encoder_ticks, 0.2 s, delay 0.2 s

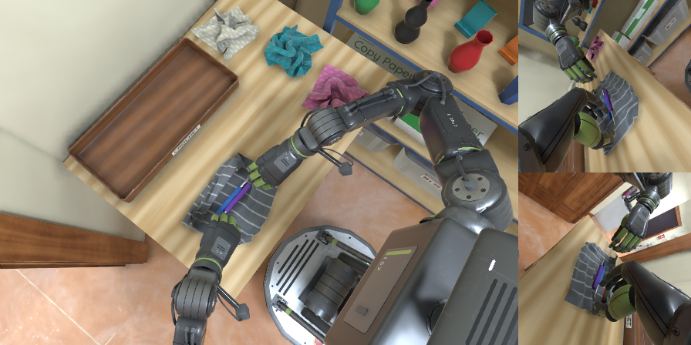R joints 45 51 -51 128 68 -62 -26, 401 -98 75, 34 3 -94, 10 99 7, 30, tips 15 24 124, 21 69 126, 4 69 126, -13 70 122, -27 72 109. L joints 46 50 -51 126 71 -63 -32, 400 94 74, 34 -4 -94, -1 100 -5, 33, tips 15 -23 125, 21 -71 125, 4 -71 125, -13 -71 122, -28 -73 110. Torso joints 381. Base. Camera 295 96 933, 14 -21 -97, -81 -59 1
2562,2627,1470,3502,2820,1338,1753,30,15,24,124,21,69,126,4,69,126,-13,70,122,-27,72,109,2571,2617,1467,3486,2858,1329,1685,33,15,-23,125,21,-71,125,4,-71,125,-13,-71,122,-28,-73,110,381,0,0,2048

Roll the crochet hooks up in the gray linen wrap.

2590,2588,1459,3430,2943,1274,1758,31,15,24,124,21,69,126,4,70,126,-13,70,122,-27,72,109,2606,2567,1450,3404,2986,1245,1694,35,15,-23,125,21,-71,125,4,-72,125,-13,-72,122,-28,-75,110,381,0,0,2048
